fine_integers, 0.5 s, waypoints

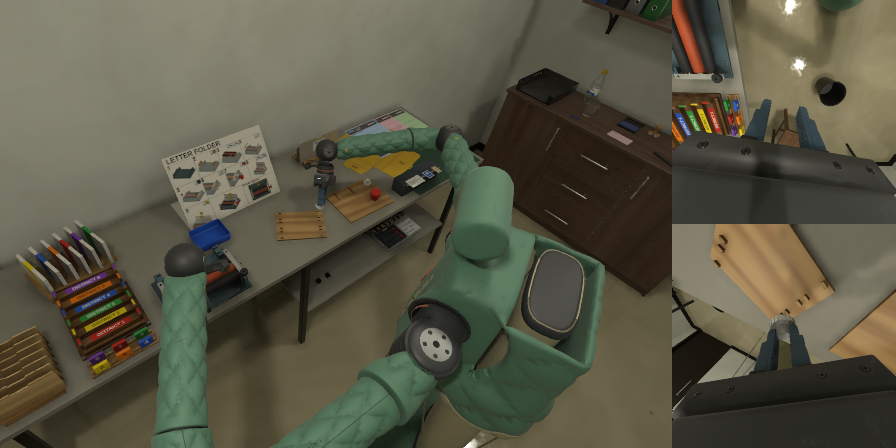R 668 -312 905, -21 42 -88, 10 -89 -45, 16. L 611 405 1104, -1 0 -100, -85 53 1, 36. Base. Camera 107 757 2052, 29 -63 -72, -86 -50 9
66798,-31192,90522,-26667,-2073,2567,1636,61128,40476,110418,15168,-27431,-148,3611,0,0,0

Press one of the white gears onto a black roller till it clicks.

71469,-17928,90884,-24202,-6899,-2356,0,61140,40519,110444,15169,-27431,-132,3611,-1,2,4
